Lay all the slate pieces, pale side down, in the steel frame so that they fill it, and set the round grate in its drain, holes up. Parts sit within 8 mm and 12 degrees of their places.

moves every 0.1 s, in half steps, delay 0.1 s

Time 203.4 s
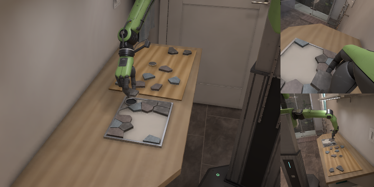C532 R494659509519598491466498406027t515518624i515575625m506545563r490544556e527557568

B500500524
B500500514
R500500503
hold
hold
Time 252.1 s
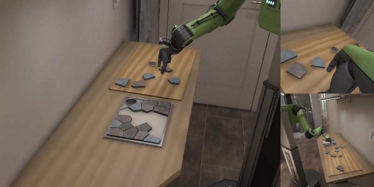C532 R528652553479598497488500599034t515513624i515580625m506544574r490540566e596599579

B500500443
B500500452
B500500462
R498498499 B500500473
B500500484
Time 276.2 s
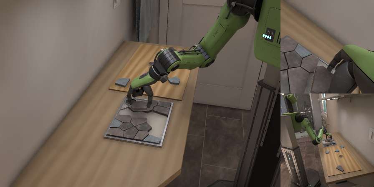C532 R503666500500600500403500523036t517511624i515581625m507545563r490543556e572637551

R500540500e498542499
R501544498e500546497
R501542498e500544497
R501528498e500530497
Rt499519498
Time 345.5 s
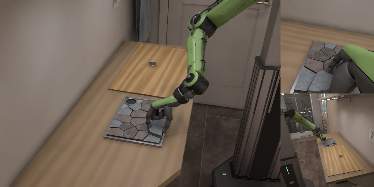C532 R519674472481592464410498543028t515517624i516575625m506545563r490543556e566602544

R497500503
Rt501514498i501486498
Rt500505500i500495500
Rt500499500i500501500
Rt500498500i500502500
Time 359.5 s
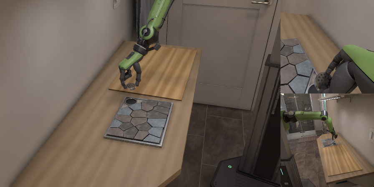C532 R493662525507598481408499461024t515519624i515572625m507545563r490543556e547560576

R498558499e503552505
R497554497e502548501
R495552496e500546500
R495544496e497542495
R497528497e497528495
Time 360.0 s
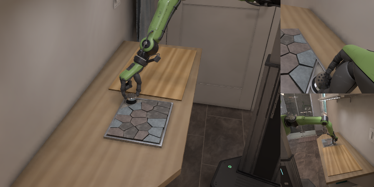C532 R493673525507598480408499461024t515519624i515572625m507545563r490543556e547570576

hold
R501498498
R503498500
hold
hold
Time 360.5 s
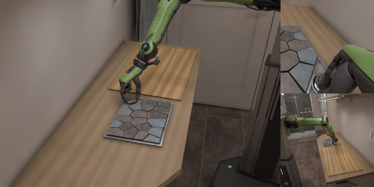C532 R493676525507598480408499461024t515519624i515572625m507545563r490543556e547574576

Rt501509499i501491499
Rt500499500i500499500
Rt500498500i500501500
Rt500497500i500502500
Rt500497500i500504500
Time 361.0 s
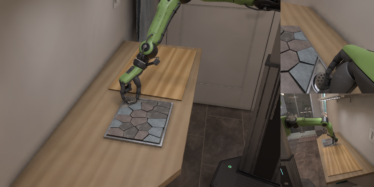C532 R493676525507598480408499461027t515517624i515573625m507545563r490543556e547574576

Rt500496500i500506500m500499503r500499502
Rt500498500m500499506r500499505
Rt500499500r500499505
Rm500500506r500499505
Rm500500506r500499505
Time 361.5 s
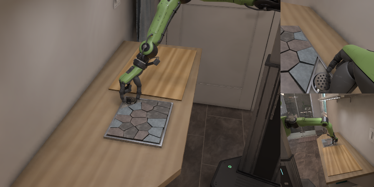C532 R493676525507598480408499461033t515514624i515579625m507543568r490542560e547574576

Rr500499504
Rr500499504
Rr500499502
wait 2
R500496500m500500501
R500482500e498482499
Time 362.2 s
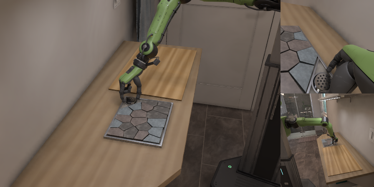C532 R493676525507598480408499461033t515514624i515579625m507543574r490540566e547574576

R500466500e498466499
R501456498e498456499
R503460500e500460500
R503474500e500474500
hold
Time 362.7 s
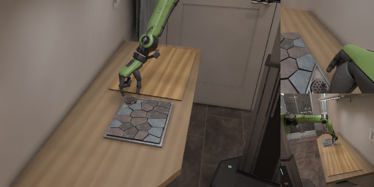C532 R493667524507598480408499461033t515514624i515579625m507543575r490540566e547566576

hold
hold
hold
R500498500
R496498505
R487498512499500504500
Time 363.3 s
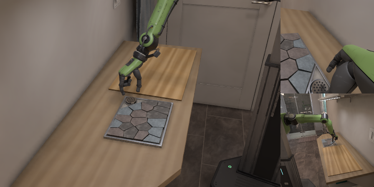C532 R493667524507598480408499461033t515514624i515579625m507543575r490540566e547565576

R479498522498502506500
R476498525496502507500
R480498520498502506500
R489498509
hold
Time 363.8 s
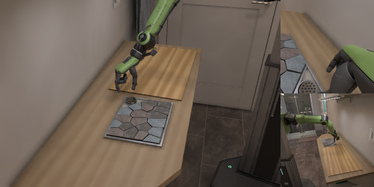C532 R487666529502598479408494462033t515514624i515579625m507543575r490540566e549568580

hold
hold
hold
R500508500e502510501
R500524500e502526501
R500538500e502540501
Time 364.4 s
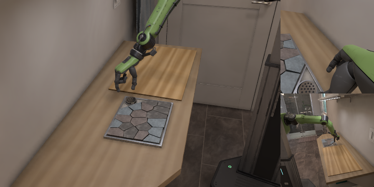C532 R487667529502598479408494462033t515514624i515579625m507543575r490540566e549569580

R498540499e500540500
R498530499e500530500
hold
hold
R503498500
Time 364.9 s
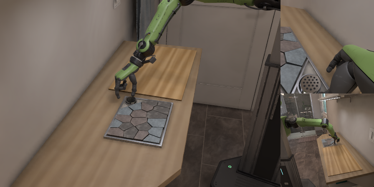C532 R487675529502598478408494462033t515514624i515579625m507543575r490540566e549577580

hold
hold
R500500497500500503500
R501498493498500506500
R499498492
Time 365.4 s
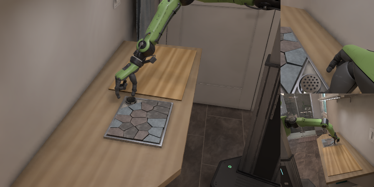C532 R487674529502598479408493462033t515514624i515579625m507543575r490540566e549577580

R499498492496500505500
hold
hold
R500500503501500498500
R502500504
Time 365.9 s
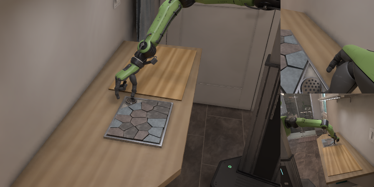C532 R487674527499597477408490462033t515513624i515579625m507543575r490540566e550579581

R502500504501500498500
hold
hold
hold
R500494500e500494500
R500480500e500480500
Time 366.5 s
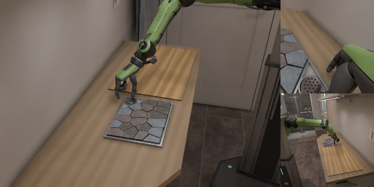C532 R487674528500597477408491462033t515513624i515579625m507543575r490540566e550579581

R501466498e500466500
R503460500e500460500
R503466500e502466501
R502482501e502482501
hold
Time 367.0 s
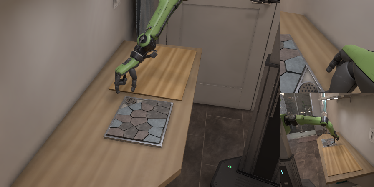C532 R487666528500597477408491462033t515513624i515579625m507543575r490540566e550570581

hold
hold
hold
R512496492495492490500t500497500i500504500
R526494485490482481500t500489500i500512500
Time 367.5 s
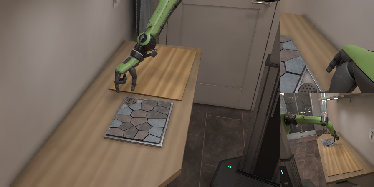C532 R487666528500597477408491462033t515513624i515579625m507543575r490540566e550571581

R538488477485474471500t500481500i500520500
R549480473482470466500t500479499i500519499
R559468474481466460500t500484499i500515498
R566460475480466459500t500491499
R571450479479464456500
